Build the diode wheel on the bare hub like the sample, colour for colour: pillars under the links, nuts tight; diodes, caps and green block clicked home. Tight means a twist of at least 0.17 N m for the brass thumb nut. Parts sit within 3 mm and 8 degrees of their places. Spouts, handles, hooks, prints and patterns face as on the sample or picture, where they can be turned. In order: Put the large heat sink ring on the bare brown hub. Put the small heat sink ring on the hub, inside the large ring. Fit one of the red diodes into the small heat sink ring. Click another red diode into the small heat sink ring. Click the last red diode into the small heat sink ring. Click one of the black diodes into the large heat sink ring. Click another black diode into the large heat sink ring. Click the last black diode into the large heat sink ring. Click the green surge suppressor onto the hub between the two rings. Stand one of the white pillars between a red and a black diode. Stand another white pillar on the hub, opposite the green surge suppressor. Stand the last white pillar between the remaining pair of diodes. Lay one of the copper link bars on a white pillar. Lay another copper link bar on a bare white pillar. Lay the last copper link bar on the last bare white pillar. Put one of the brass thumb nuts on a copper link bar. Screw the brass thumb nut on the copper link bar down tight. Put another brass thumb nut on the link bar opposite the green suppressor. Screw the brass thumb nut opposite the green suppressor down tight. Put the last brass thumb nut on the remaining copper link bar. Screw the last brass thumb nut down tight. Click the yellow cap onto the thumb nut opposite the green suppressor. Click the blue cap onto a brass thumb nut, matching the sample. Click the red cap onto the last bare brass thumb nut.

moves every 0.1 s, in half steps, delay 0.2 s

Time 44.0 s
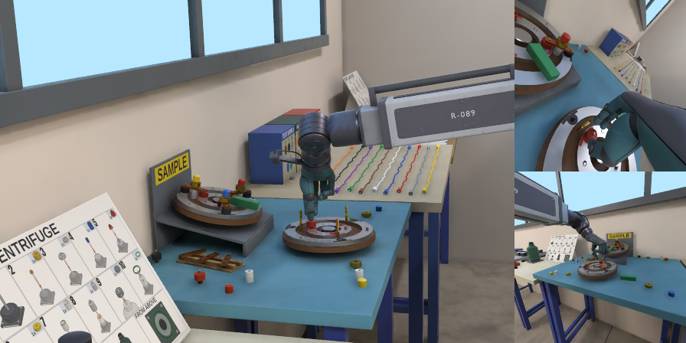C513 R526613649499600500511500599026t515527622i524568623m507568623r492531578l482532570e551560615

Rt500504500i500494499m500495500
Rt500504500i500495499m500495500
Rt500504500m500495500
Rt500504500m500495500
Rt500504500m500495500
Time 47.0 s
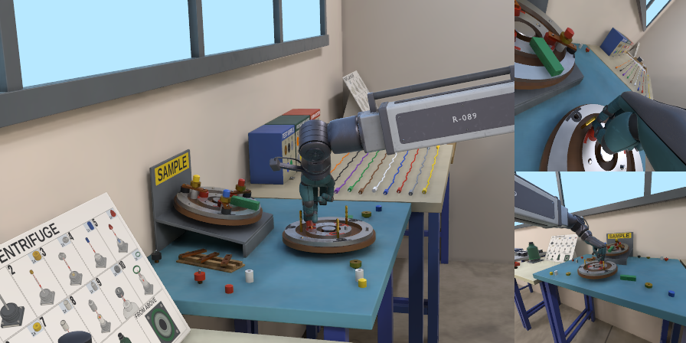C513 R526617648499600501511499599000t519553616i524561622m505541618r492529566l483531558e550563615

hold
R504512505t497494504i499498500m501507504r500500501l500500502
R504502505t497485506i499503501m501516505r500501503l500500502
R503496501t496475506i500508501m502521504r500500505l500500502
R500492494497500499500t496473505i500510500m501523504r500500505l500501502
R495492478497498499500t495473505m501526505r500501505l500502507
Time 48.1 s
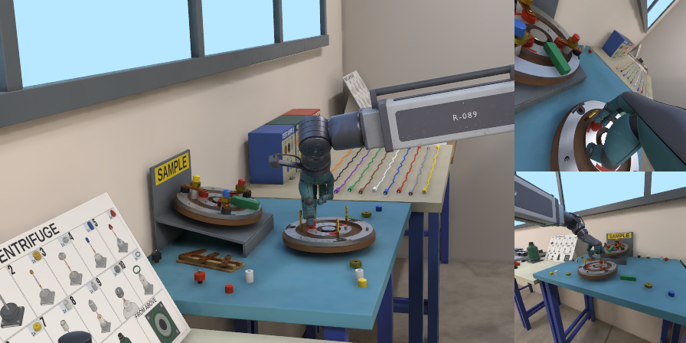C513 R524614641500600500508500600037t514521622i524571623m507575623r492531579l482533570e550560608

R444500405497484499500
R432502408498482501500
R422502416498482501500
R413500427498482501500
R402500439498482501500
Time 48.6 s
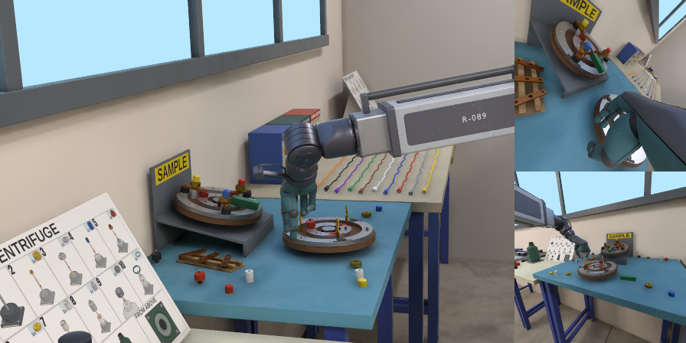C513 R511614615500600500494500600032t515524622i524571623m507571623r492531579l482533570e542560588

R395500450498482501500
R393502461498484501500
R391504470499484503500
R401508481499486503500
R422514492500490500500
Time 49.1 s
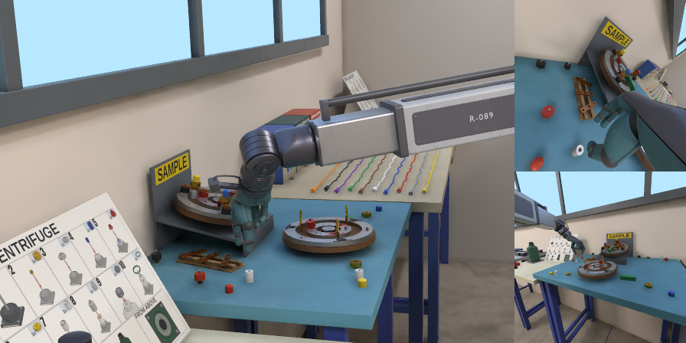C513 R486614598501600500478501598032t515524622i524571623m507571623r492531579l482533570e520561575

R443518500501492502500
R461520502499494503500
R477520501
R490516501
R499510503
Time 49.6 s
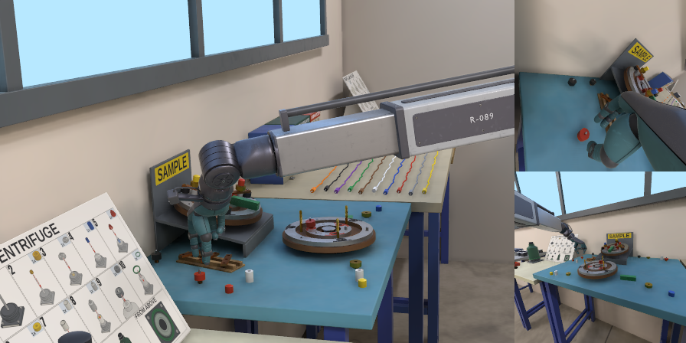C513 R467617595500600500469500595032t515524622i524571623m507571623r492531579l482533570e503564573

R499504503
R499502503
hold
hold
hold
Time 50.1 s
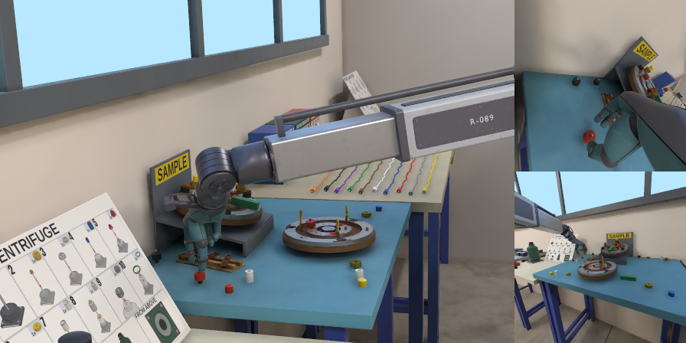C513 R465620594500600499469501595032t515524622i524571623m507571623r492531579l482533570e502567573

hold
R501504502
R501512502
R501518502502498499500
R499522503
R501520502
R501516502
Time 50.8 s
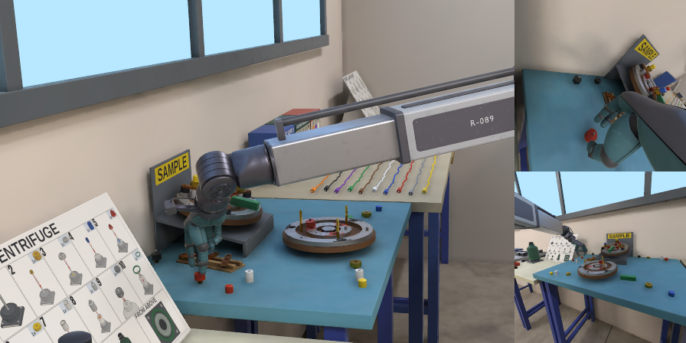C513 R465622595500600500468500595032t515524622i524571623m507571623r492531579l482533570e502569573

R501510502
R499506503
hold
hold
hold
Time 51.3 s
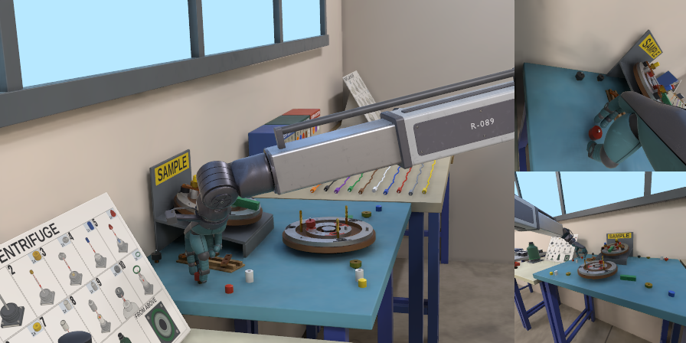C513 R465626595500600500468500595032t515524622i524571623m507571623r492531579l482533570e502572573

Rt500504500i500495500m500497500
Rt500506500i500494500m500495500
Ri500493500m500495500
Rt500505499i500494499m500495500
Rt500505500i500494499m500495500
Rt500505500i500495499m500495500
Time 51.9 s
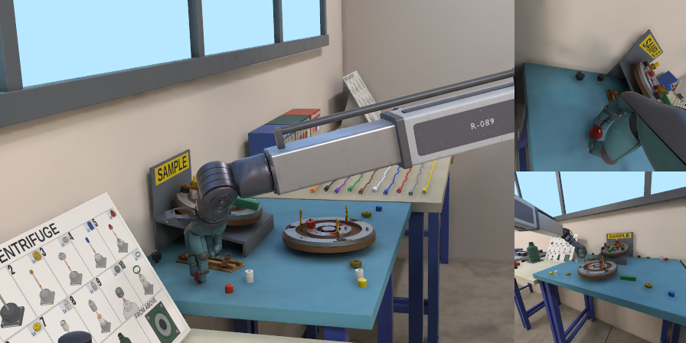C513 R465626595500600500468500595021t515529622i524565623m507566623r492531579l482533570e502572573

Rt500499500i500502500m500495500
Rt501506498i499500500m500498499
Rt502513495i499496499m499496498r500499496l501499498
Rt502516495i499494499m499495497l501499496
R501498502t501513496r500499496
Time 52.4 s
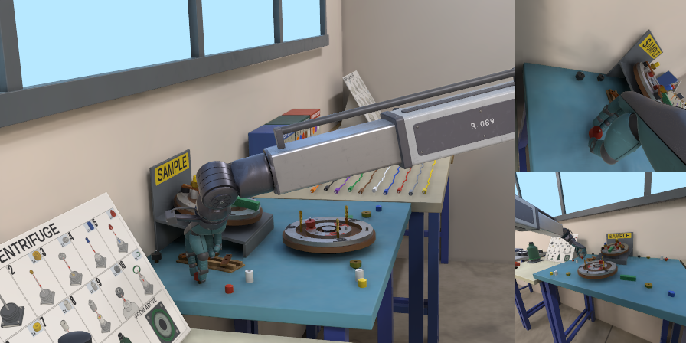C513 R465626595500600500468500595017t515531622i524563623m507563623r492531578l482533570e502572573

R501494502i499493499m500493497r500499496l501499496
R501484504r500499496l501499496
R504474505500502500500r500499496l501500496
R514466510500506500500r500499496l501500496
R529460518500512500500r500499496l501500496
